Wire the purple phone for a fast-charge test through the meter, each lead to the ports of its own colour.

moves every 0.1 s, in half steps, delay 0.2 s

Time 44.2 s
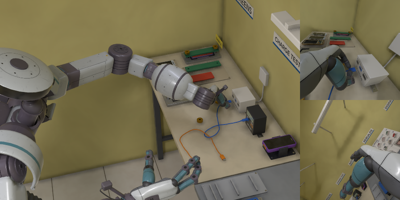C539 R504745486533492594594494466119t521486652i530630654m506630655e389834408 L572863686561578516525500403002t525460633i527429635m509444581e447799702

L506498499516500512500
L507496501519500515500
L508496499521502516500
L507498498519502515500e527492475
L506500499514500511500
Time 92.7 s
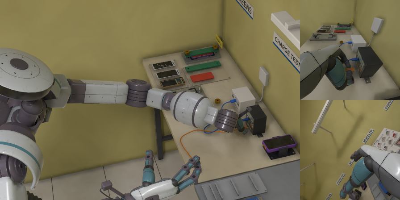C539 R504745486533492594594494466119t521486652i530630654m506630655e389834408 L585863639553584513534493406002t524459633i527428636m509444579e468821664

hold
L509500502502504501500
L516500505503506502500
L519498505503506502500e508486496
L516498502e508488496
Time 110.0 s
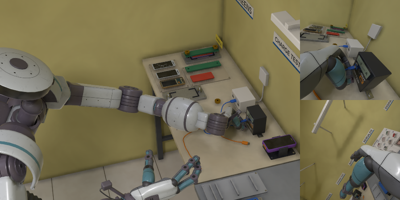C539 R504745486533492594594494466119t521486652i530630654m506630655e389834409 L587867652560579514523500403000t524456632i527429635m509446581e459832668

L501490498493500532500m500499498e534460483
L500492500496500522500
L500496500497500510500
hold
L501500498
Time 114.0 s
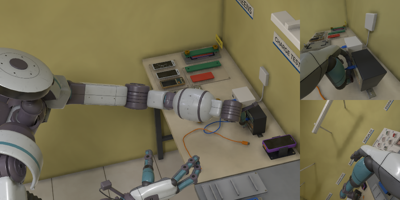C539 R504745487533492594594494466119t521486652i530630654m506630655e389834408 L588865652541591510524499403000t523454632i534429636m509444578e467825663

Li503515492
hold
hold
hold
hold
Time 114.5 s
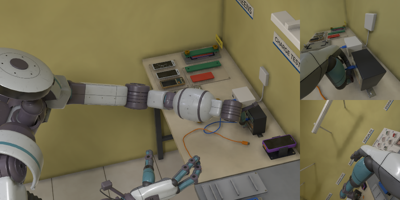C539 R504745487533492594594494466119t521486652i530630654m506630655e389834408 L588865652540591509524500403000t523455632i528428636m509444578e467825663

L497500498
hold
hold
L495500496
hold
hold
L497500498
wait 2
Lt501494497i500508496
L500500497t500501500i500501500
Li500499500
hold
L498496499t500501500
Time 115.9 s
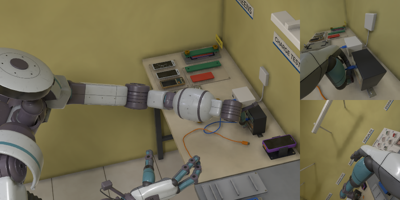C539 R504745486533492594594494466119t521486652i530630654m506630655e389834408 L588865651540591509523500403001t524456633i528426637m509444578e467825663

L498490499i500500499
L496478499t500505500i500496499m500500501
L494468498t500507500i499493498m500501506
L493466489500504500500t500505501i498494499m500502509e499486514
L492472478500512500500i498498500m500502509
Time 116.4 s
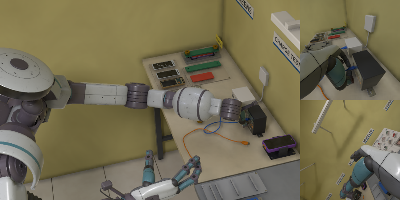C539 R504745486533492594594494466119t521486652i530630654m506630655e389834408 L587861651540591509523500403007t524460632i528422636m509444580e467824664

L490484467501522498500m500501508
L489496456501528498500i500501500m500500506
L487504449500534500500
L485506448498536499500t501500500
L480508454498538499500e471510538
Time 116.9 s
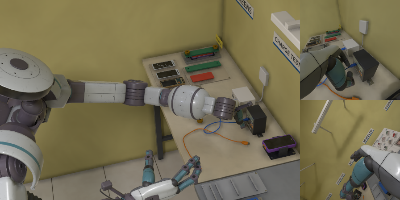C539 R504745486533492594594494466119t521486652i530630654m506630655e389835408 L584858641542591502503500400010t523463633i526420635m509446592e463825669

L476514459498538499500e468508541
L474514465500536497500e467508543
L475518470498532499500
L479516478498526499500
L487508485498518499500
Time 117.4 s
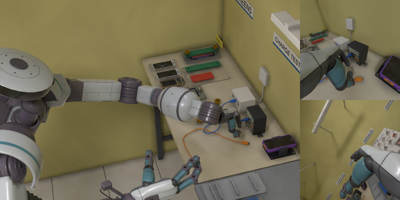C539 R504745486533492594594494466119t521486652i530630654m506630655e389835409 L578861630541590487470500405010t524463633i526420635m509446593e456827679

L492506494500510500500
hold
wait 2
L500500500
hold
hold
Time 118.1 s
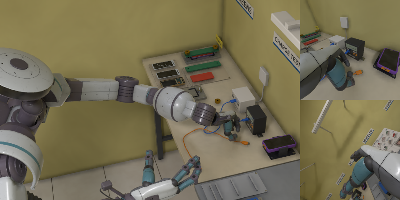C539 R504745486533492594594494466119t521486652i530630654m506630655e389834408 L576862628541590484464500407010t524463633i526420635m509446593e453828681

L511520493500494500500i500501500
L518538486500488500500t500497499i500504499m500500499
L519546485500488500500t500499500i500501500m500500501
L515538491500492500500t500497499i500503499m499500500e510510477
L507532498t500494497i501506497m500500497
L503526500t500501500i500501500m500499500
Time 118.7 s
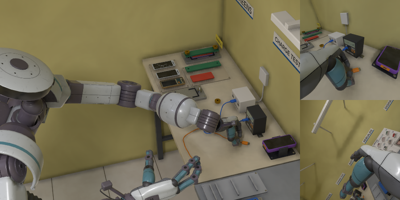C539 R504745486533492594594494466119t521486652i530630654m506630655e389834408 L580870626542590487470500405007t524461633i526422635m509446593e456831675

L500516500t500502501i500498501m500500501
hold
hold
L500508497t499501502i500501501
Lt499497502i500504501
hold
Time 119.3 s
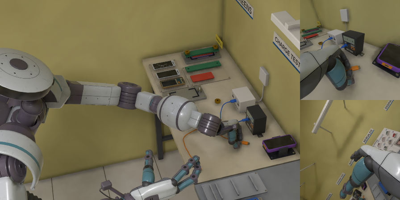C539 R504745486533492594594494466119t521486652i530630654m506630655e389834408 L580873626542590487471500404004t525459632i527423635m508446593e456832674

L501508498t499497501i500505500
Lt499497501i500505500
Li501505500
Lt500497501i501505500
Lt500497500i501505500
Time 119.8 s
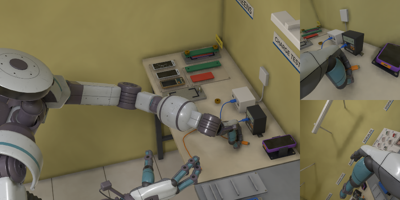C539 R504745486533491594594494466119t521486652i530630654m506630655e389835408 L580873625542590487471500404000t524455633i527430636m508446593e456832674

Lt499496500i500505499
Li500505499
Lt499497501i500504499
L500500503t499496500
L499492502t500497498i501504497
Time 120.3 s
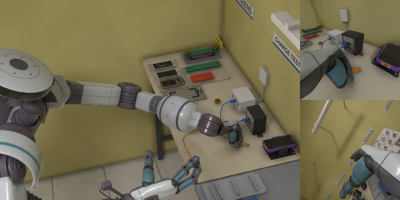C539 R504745486533491594594494466119t521486652i530630654m506630655e389835408 L580873625542590487471500404000t525453633i528435636m508446593e456832674

L493476499t501489494i503512492m500500497
L482462496500498500500t502485491i504516489m500501496
L476458499500492500500t501489495i503512493e501486508
L476462504500484500500t501490495m500500496
L483472512500474500500t501488494i503513492m500500496
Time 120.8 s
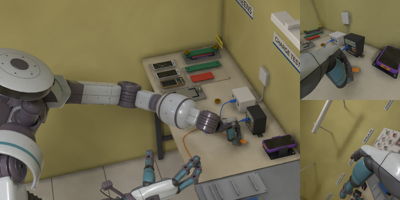C539 R504745486533491594594494466119t521486652i530630654m506630655e389834408 L577866625542590488473500404000t525452633i528435636m508446589e456831676

L488484516500468503500t501486492i503515490m500500496
L492490519500466503500t502484491i504516489m500500496
L494492521500464503500t502482489i504518487m500500496
L493496522502464501500t502480488i504520485m500500496e522496469
L497498520502464501500m500500497e523494467
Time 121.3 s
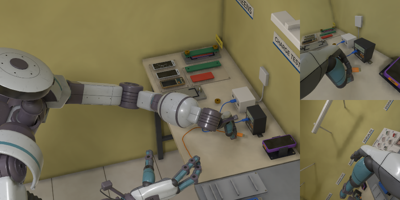C539 R504745486533492594594494466119t521486652i530630654m506630655e389834409 L574861630543590499499499400000t525451633i528436636m508446583e459831670

L503500522500464503500t502482489i504518487m500499497
L508502522500468503500t501485491i503516489
L518506519502476501500t502483490i504517488m500498498
L526510515502484501500t501486492i503514490
L532510515500490500500t500490495i502511493m500499498
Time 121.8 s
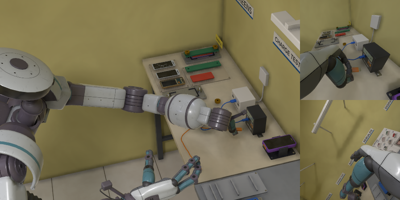C539 R504745486533492594594494466119t521486652i530630654m506630655e389834408 L575862636541591512528500404000t525451633i528436636m508445579e464829662

L530508511m500500499
L519506505t501488493i502513491
Lt499485492i499514490m500500501
Lt499489494i499511492
Lt500491495i501510493
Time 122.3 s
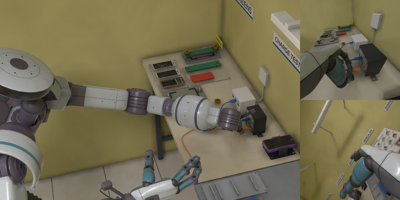C539 R504745486533492594594494466119t521486652i530630654m506630655e389834409 L581864638540591513532500405000t526451633i529436636m508444577e468828657

hold
hold
hold
hold
L500500500494496498500
L502500501486492495500
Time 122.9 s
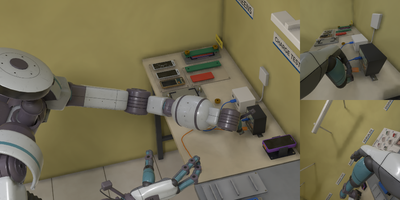C539 R504745486533492594594494466119t521486652i530630654m506630655e389834409 L581864638540591513532500405000t525451633i528435636m508444578e467828657

L502500501481486492500
L502500501476482489500e497508500
L504500501476480489500
L505502504479484491500
L507502501485490493500
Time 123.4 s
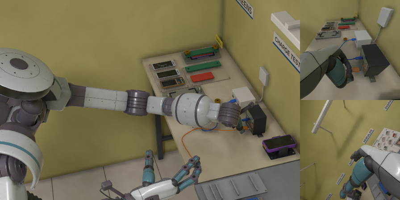C539 R504745486533492594594494466119t521486652i530630654m506630655e389834408 L582863638546589502544479413000t525451633i528435636m508444578e466830657

L506500502492494497500
L504498501
hold
hold
hold
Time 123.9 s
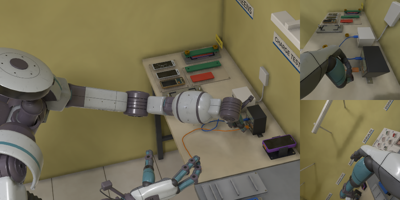C539 R504745486533492594594494466119t521486652i530630654m506630655e389834408 L583864638548588500547474416000t525451633i528435636m508444578e466830656

hold
L503500500506500499500
L506500499508500499500
L507500501508500499500
L506500502506500499500
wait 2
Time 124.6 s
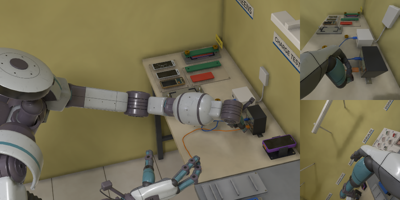C539 R504745486533492594594494466119t521486652i530630654m506630655e389834408 L584864639549587504547478414000t525451633i528435636m508444578e467830655

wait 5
L502498501
L504498501
L504500501
L504500501
L506500502
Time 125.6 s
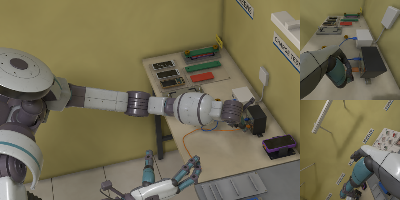C539 R504745486533492594594494466119t521486652i530630654m506630655e389834408 L585863639549587504547478414000t525451633i528435636m508444578e468829654

hold
L504500501t501488494i503512492
Lt501486493i503514491
Lt502484491i504516489
L503502502t502483490i504518488
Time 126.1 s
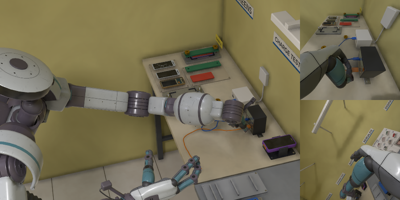C539 R504745486533491594594494466119t521486652i530630654m506630655e389834408 L585863639549587504547478414000t525451633i528435636m508444578e468829654

Lt502481489i504519486
Lt503480488i505520485
hold
hold
L505502504490500497500t502481489i504519486
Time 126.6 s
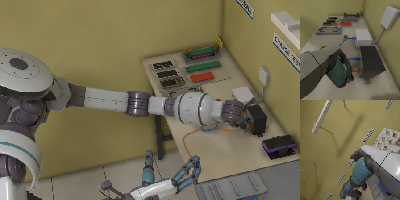C539 R504745486533491594594494466119t521486652i530630654m506630655e389834408 L585863639549587504547478414000t525451633i528435636m508444578e468829654

L506502505481500495500t502482489i504519487
L507502508481500495500t502483490i504518487
L508502506485500496500
L508504503i504518488
Lt502484490
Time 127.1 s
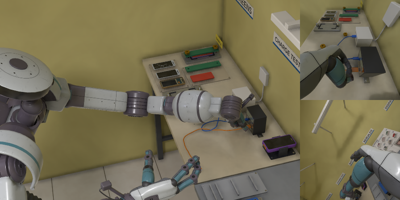C539 R504744486533491594594494466119t521486652i530630654m506630655e389834408 L585863639551586495546468417000t525451633i528435636m508444578e466831656

Li504517488
hold
hold
L509502505497500500500t502483490i504518487
L512502507493500499500t502482489i504519486
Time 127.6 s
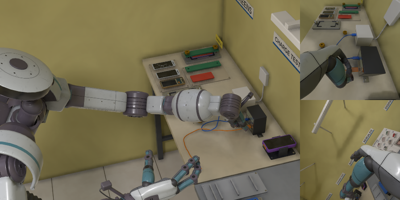C539 R504745486533491594594494466119t521486652i530630654m506630655e389834408 L586863639552585493545466418000t525451633i528435636m508444578e466831656

L514502508493500499500
L515502509493500499500
L519504508e507488501
L519504508
L514504505
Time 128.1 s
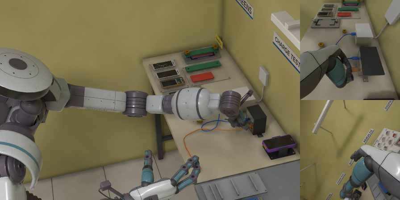C539 R504744486533491594594494466119t521486652i530630654m506630655e389834408 L587863639553584489545461420000t525451633i528435636m508444578e466831657

hold
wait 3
L508502503i504519487
L500502500t502483490i504518488
L496502499
L494502498
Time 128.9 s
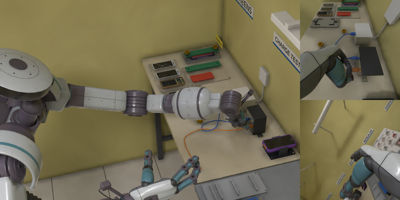C539 R504745486533492594594494466119t521486652i530630654m506630655e389834408 L587863639553584489545461420000t525451633i528435636m508444578e466831657

Lt501486492i503516490
L497500498t501488493i503513491
Lt501486492i503515490
Lt501485491i503516489
Lt502484490i504517488
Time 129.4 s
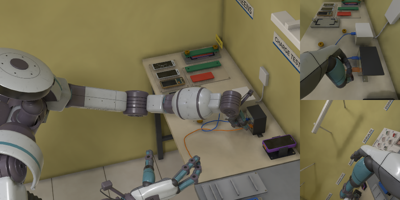C539 R504745487533492594594494466119t521486652i530630654m506630655e389834408 L586863639552584489545461420000t525451633i528435636m508444578e466831658

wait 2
L497500498510500503500t501486492i503514490m500500502
L498500496521500506500t500495496i501504495m500501506
L499500494524498506500t499505499i499492498m500501510
L498500493520498503500t499509500i498488499m500499509
L496498495512500501500t499510501i498488501m500502506
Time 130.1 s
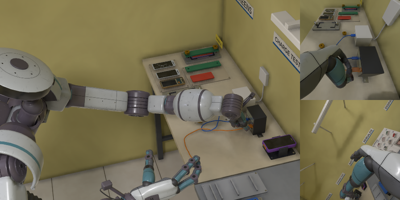C539 R504745486533492594594494466119t521486652i530630654m506630655e389834408 L587863639550587498546472416000t525452632i528434635m508445584e468829655

L498496499t500506501i499494501m500501505
L499494502m500501504
L500492500502500501500
L498488499506500505500
L497482498511500509500t500501500i500499500
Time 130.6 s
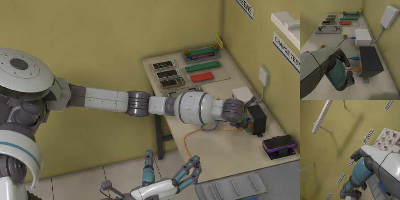C539 R504745487533492594594494466119t521486652i530630654m506630655e389834408 L586862639549587503547477415006t524461633i526423635m509446593e468829654

L491474493517502511500t500504500i500496500e516474492
L483466489519506512500t500506500i499495500e515466507
L470468479514518508500e498468542
L457476471508528503500e480484565
L448488469503536500500i500499500e466502573
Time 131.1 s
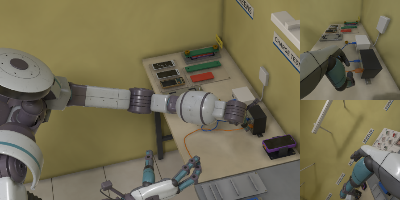C539 R504745486533491594594494466119t521486652i530630654m506630655e389834408 L582856636543590512543492410013t524466633i526418635m509446593e471822656

L448496469500540500500
L452500470500542500500
L455502470502542501500
L457506471502540501500
L458506472500540500500e461502556
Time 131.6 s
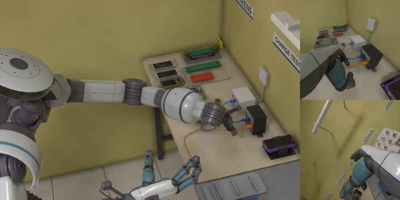C539 R504745486533491594594494466119t521486652i530630654m506630655e389834409 L569854628545589499509494401015t524467633i526417635m509446593e461824673

L457508474500540500500
L458506475501540498500
L457508474501540498500
L458506475500540500500
L458506475500540500500e462488549
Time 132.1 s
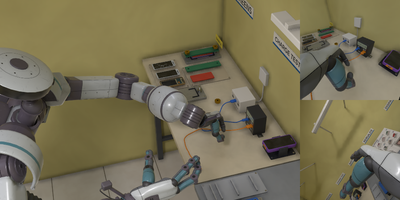C539 R504745486533491594594494466119t521486652i530630654m506630655e389834409 L558856620543589485474496404015t524467633i526417635m509446593e451825686

L460506474500540500500
L460504474501542498500
L460506474501542498500
L460506474500540500500
L460506474500540500500e468482538
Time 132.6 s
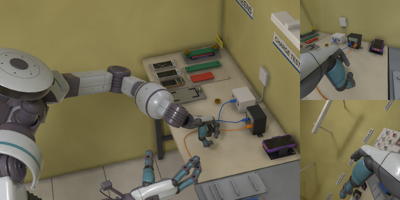C539 R504745486533491594594494466119t521486652i530630654m506630655e389834409 L547857613536589472441498419015t524467633i526417635m509446593e441823697

L461504472501540498500
L460506474501540498500
L461506475502540501500
L461506475502540501500
L467504477500534500500
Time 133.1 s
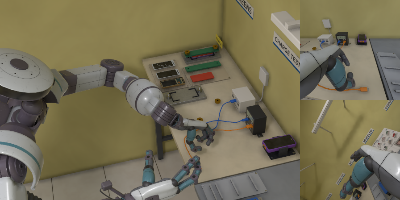C539 R504745486533492594594494466119t521486652i530630654m506630655e389835408 L536859605524590463416500445015t524467633i526417635m509446593e433819706

L474504482500528500500e481482521
L486502489498516499500
hold
hold
hold
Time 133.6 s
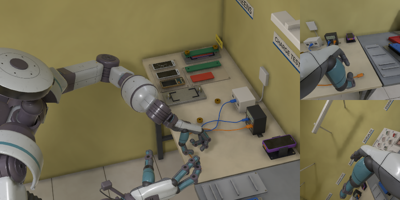C539 R504745486533492594594494466119t521486652i530630654m506630655e389834408 L530860601517590459407501463015t524467633i526417635m509446593e430816710

hold
L498516486494500498500
L496532469488500496500t500499500i500501500
L495544458484498495500
L498544458485498493500
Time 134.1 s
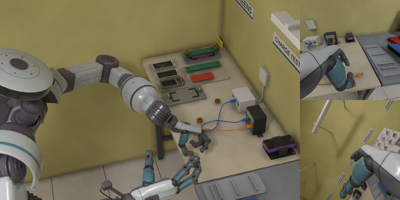C539 R504745486533492594594494466119t521486652i530630654m506630655e389834408 L529863598518588456407500463015t524466633i526417635m509446593e429819709

L499542469489498494500
L501534483492500497500
L501528493e495510496
L500524497e500504497
L500514500
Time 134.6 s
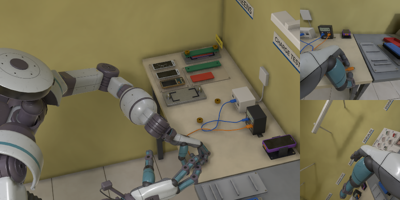C539 R504745486533492594594494466119t521486652i530630654m506630655e389834408 L529872591521583448407500462013t524466633i526418635m509446593e427827705

L500514500
hold
Lt498500501
hold
Lt498500502
hold
Lt497500502
L501512498
L501510498t497501502
L501508498t498500501i500502500
L501506498t499496500i501505500
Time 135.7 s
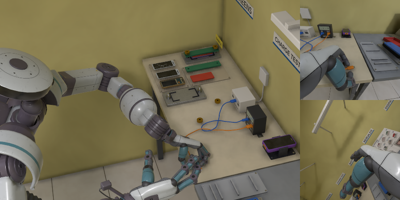C539 R504745486533491594594494466119t521486652i530630654m506630655e389834408 L529872591521583448407500462012t525464633i526418635m509446593e428827706

hold
Li500505500
Li500505500
L502506501i500505500
Lt499498500i501505500
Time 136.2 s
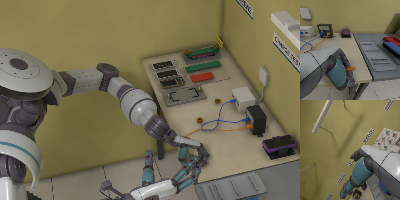C539 R504745486533491594594494466119t521486652i530630654m506630655e389834408 L529872591521583448407500462006t525461633i526425635m509446593e428827705

Lt499497500i501505500
Lt499496500i501505500
Lt499496501i501505500
Lt499496501i500504500
Lt499499500i500501499
